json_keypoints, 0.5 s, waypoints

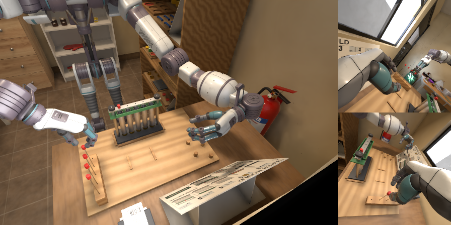R 670 -124 260, -1 1 -100, 34 94 1, 24, tips 21 36 153, 34 80 155, 9 80 154. L 771 276 275, -52 -78 -35, -80 59 -13, 42, tips 22 -27 153, 30 -89 155, 6 -89 154. Base. Camera 1145 -17 807, -63 32 -71, 41 91 4
{"right": {"points": [670.8, -125.6, 380.2, 662.3, -145.0, 260.1, 677.2, -103.9, 260.3], "thumb": [21.1, 36.0, 153.3], "index": [33.6, 79.9, 154.6], "middle": [9.1, 80.3, 154.3]}, "left": {"points": [833.2, 369.3, 316.7, 746.0, 294.1, 270.7, 795.6, 257.4, 278.8], "thumb": [21.5, -26.5, 153.3], "index": [29.7, -89.3, 154.7], "middle": [6.0, -89.1, 154.3]}, "base": [0.0, 0.0, 0.000]}

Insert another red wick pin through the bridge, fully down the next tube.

{"right": {"points": [675.9, -130.6, 369.8, 669.7, -151.6, 249.7, 681.2, -108.8, 249.9], "thumb": [21.3, 35.8, 153.4], "index": [33.6, 80.5, 154.2], "middle": [9.0, 80.4, 154.2]}, "left": {"points": [833.0, 369.6, 316.6, 745.8, 294.4, 270.7, 795.4, 257.6, 278.8], "thumb": [21.7, -26.3, 153.3], "index": [29.7, -88.8, 154.9], "middle": [6.0, -89.8, 155.0]}}
